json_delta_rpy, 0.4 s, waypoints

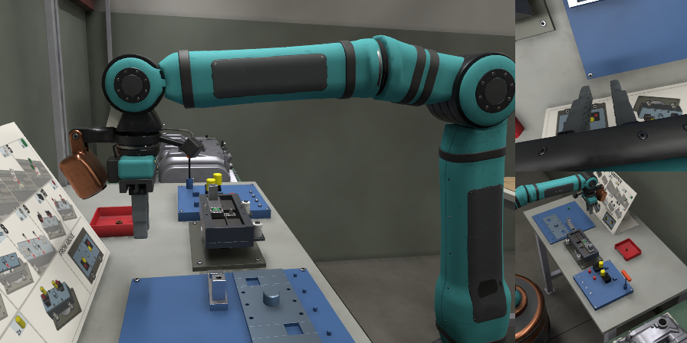R 674 154 999, 0 -1 -100, -26 96 -1, 26. Camera 450 753 1241, 7 -97 -23, -100 -8 3

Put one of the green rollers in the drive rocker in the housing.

{"arm": {"position": {"x": -54.0, "y": 94.8, "z": -23.0}, "rotation": {"roll": 0.4, "pitch": 0.1, "yaw": 0.0}}}
